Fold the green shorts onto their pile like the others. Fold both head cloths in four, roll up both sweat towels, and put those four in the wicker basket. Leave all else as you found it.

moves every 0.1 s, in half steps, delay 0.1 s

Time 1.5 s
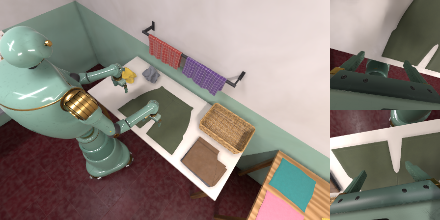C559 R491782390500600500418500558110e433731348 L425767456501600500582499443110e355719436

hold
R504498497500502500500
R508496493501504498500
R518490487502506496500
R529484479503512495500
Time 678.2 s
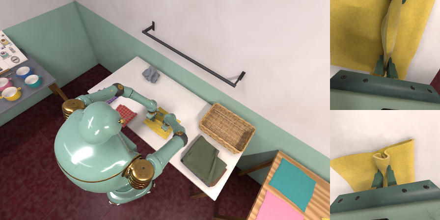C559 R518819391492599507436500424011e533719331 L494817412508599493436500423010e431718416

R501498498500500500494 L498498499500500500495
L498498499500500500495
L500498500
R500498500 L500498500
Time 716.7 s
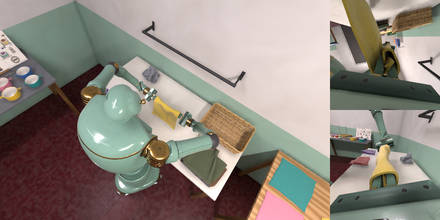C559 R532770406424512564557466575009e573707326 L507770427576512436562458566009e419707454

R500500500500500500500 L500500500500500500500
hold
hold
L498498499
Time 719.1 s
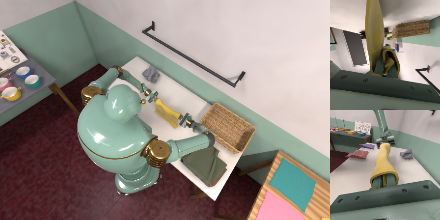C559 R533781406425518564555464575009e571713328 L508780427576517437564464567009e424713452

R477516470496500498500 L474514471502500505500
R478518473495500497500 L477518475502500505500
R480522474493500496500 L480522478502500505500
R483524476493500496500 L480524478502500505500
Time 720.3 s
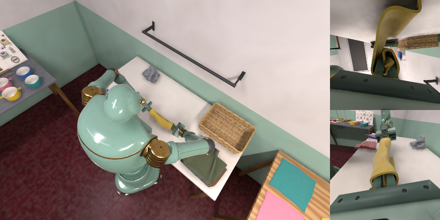C559 R520797391427529562554469578009e570719322 L495797413573529438568469566009e417719451

R484526478493500496500 L481526479503500508500
R482526478493502496500 L481526479501498507500
R482526478492502498500 L480524481501498507500
R484526478492502498500 L480524481501500507500
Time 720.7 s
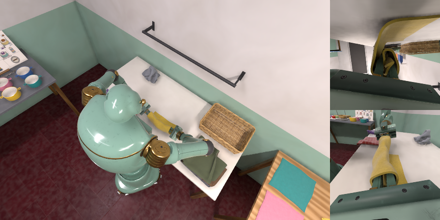C559 R517802387428533561554471579009e570721321 L492802409573533440569471567009e416721450

R486526479492500498500 L481526479501500507500
R486526479492500498500 L483526480501498507500
R485526481492502498500 L485526481498498508500
R487522487494502499500 L488522485499498506500
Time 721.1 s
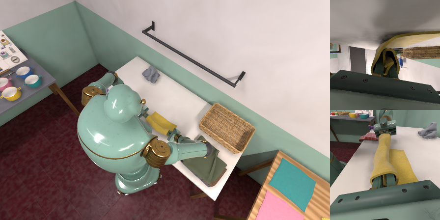C559 R513809383429537560554475580009e568725319 L488809404571537440569475567009e415725448

R489518490493502501500 L491518487499498506500
R494512495 L495512493
R496508496 L496506496498500504500
R496504498497500501500 L497502496
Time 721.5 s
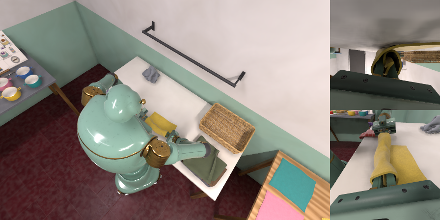C559 R511812381429539559555477580009e567726319 L487811402571539441569477568009e415727447

R498500499
L500500500
hold
R500500500500500500510 L500500500500500500510
R500502500500500500505 L500500500500500500505
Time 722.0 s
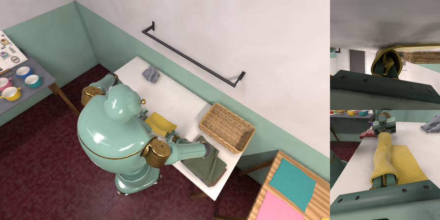C559 R511812381429539559555478580009e567727319 L487812402570539441570477568009e415727447

R500502500500500500504 L500502500
R500502500 L500504500500500500504
R500504500 L500504500
R503502499 L499502502
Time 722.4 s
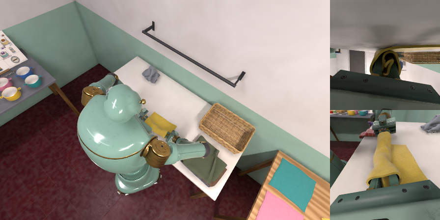C559 R511813381429539559555477580019e567727320 L487813402571539441570477568019e415727446

R505500498 L498500504
R509500496 L495500506
R511500492 L491498509
R514498489 L487498512
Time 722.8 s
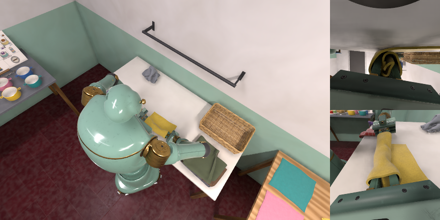C559 R513814381429539559555477580019e567727319 L486813403570539441570477568019e415727447

R517498488 L486500515
R518500487 L485500517
R518500487 L485498517
R520498488 L485498517
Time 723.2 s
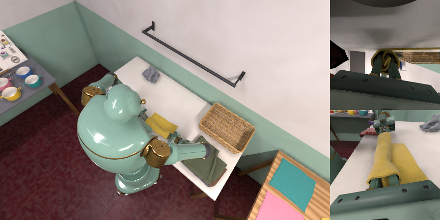C559 R516813378429539559555477580019e568726318 L484813406570539441570477568019e414726447

R520498488 L483498516
R519496489 L485496517
R517496488 L485496517
R518496487 L486496515
